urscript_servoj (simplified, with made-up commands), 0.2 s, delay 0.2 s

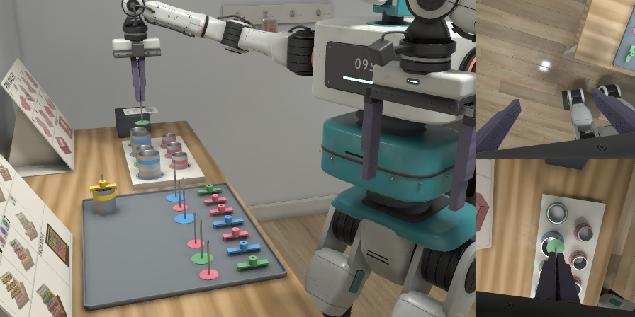R joints 91 102 -72 72 -96 108 -97, 237 -711 990, 0 1 -100, -91 41 0, 2. L joints 110 58 -81 117 -68 107 -116, 362 247 1056, 0 0 -100, 0 -100 0, 128. Torso joints 328. Base. Camera 991 607 1351, -61 -71 -35, -76 65 -1
right: servoj([1.5928, 1.7831, -1.2569, 1.2529, -1.6728, 1.8917, -1.6900])
right: rq_move(250)
left: servoj([1.9248, 1.0101, -1.4197, 2.0452, -1.1828, 1.8741, -2.0319])
left: rq_move(0)
set_torso([0.328])
set_base([0.000, 0.000, 0.0000])

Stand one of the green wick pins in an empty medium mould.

right: servoj([1.5345, 1.6884, -1.2178, 0.8765, -1.7743, 1.8141, -1.9824])
right: rq_move(255)
